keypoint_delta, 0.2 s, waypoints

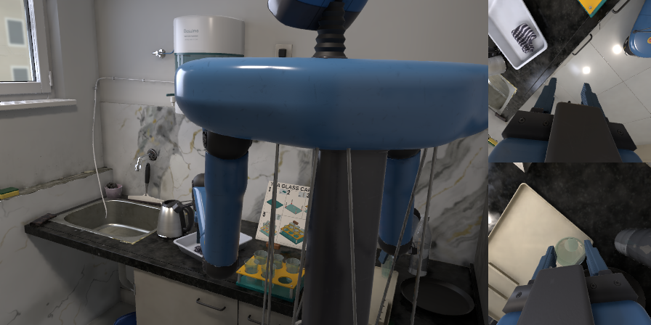R 601 725 1400, -13 94 32, 92 -1 39, 56. L -147 585 1285, -8 95 29, 9 29 -95, 50. Base. Camera 810, 0 23 97, 100 -2 0

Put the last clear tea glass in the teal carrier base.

R500481500506501503494501498 L500500500 B500500500
